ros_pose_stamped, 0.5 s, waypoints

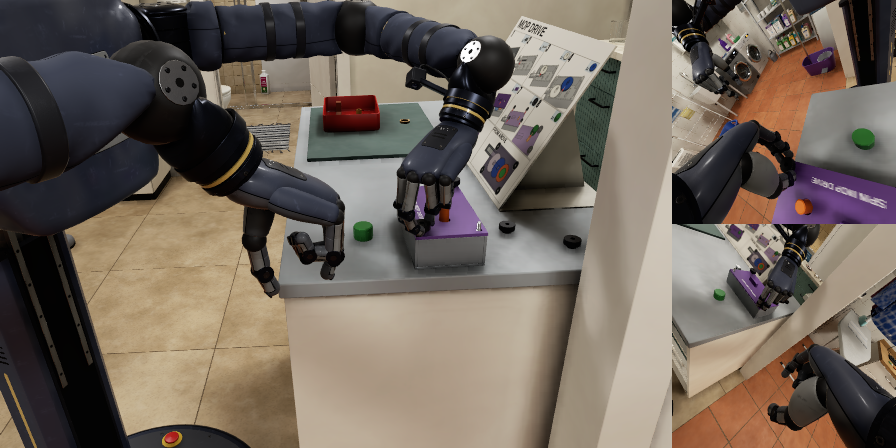R 452 -107 1006, 0 0 -100, 69 72 0, 27, tips 15 17 124, 15 75 125, 6 43 74, -10 41 66, -21 39 59. L 516 147 951, 0 0 -100, 43 90 0, 16, tips 15 -31 124, 24 -61 126, 6 -62 125, -10 -43 56, -22 -42 51. Base. Camera 656 -509 1286, -34 83 -45, 93 36 -4
right_pose: {position: {x: 0.4518, y: -0.1069, z: 1.0058}, orientation: {x: 0.373, y: 0.928, z: 0.000, w: 0.001}}
right_gripper: {position: 0.0268}
right_thumb: {thumb_x: 0.0153, thumb_y: 0.0175, thumb_z: 0.1244}
right_index: {index_x: 0.0152, index_y: 0.0754, index_z: 0.1252}
right_middle: {middle_x: 0.0065, middle_y: 0.0431, middle_z: 0.0737}
right_ring: {ring_x: -0.0098, ring_y: 0.0406, ring_z: 0.0656}
right_little: {little_x: -0.0215, little_y: 0.0393, little_z: 0.0594}
left_pose: {position: {x: 0.5156, y: 0.1472, z: 0.9513}, orientation: {x: -0.220, y: -0.975, z: 0.001, w: 0.000}}
left_gripper: {position: 0.0156}
left_thumb: {thumb_x: 0.0149, thumb_y: -0.0309, thumb_z: 0.1242}
left_index: {index_x: 0.0238, index_y: -0.0609, index_z: 0.1255}
left_middle: {middle_x: 0.0064, middle_y: -0.0620, middle_z: 0.1252}
left_ring: {ring_x: -0.0103, ring_y: -0.0428, ring_z: 0.0558}
left_little: {little_x: -0.0219, little_y: -0.0415, little_z: 0.0510}
base: {forward: 0.0000, left: 0.0000, turn_left: 0.000}

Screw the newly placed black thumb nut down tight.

right_pose: {position: {x: 0.4515, y: -0.1067, z: 1.0059}, orientation: {x: 0.373, y: 0.928, z: 0.000, w: 0.001}}
right_gripper: {position: 0.0266}
right_thumb: {thumb_x: 0.0152, thumb_y: 0.0176, thumb_z: 0.1244}
right_index: {index_x: 0.0152, index_y: 0.0752, index_z: 0.1252}
right_middle: {middle_x: 0.0065, middle_y: 0.0434, middle_z: 0.0735}
right_little: {little_x: -0.0211, little_y: 0.0385, little_z: 0.0589}
left_pose: {position: {x: 0.5154, y: 0.1482, z: 0.9512}, orientation: {x: -0.041, y: -0.999, z: 0.001, w: 0.000}}
left_gripper: {position: 0.0294}
left_thumb: {thumb_x: 0.0148, thumb_y: -0.0238, thumb_z: 0.1243}
left_index: {index_x: 0.0240, index_y: -0.0698, index_z: 0.1256}
left_middle: {middle_x: 0.0064, middle_y: -0.0695, middle_z: 0.1254}
left_ring: {ring_x: -0.0102, ring_y: -0.0412, ring_z: 0.0575}
left_little: {little_x: -0.0219, little_y: -0.0410, little_z: 0.0535}
base: {forward: 0.0000, left: -0.0001, turn_left: 0.000}
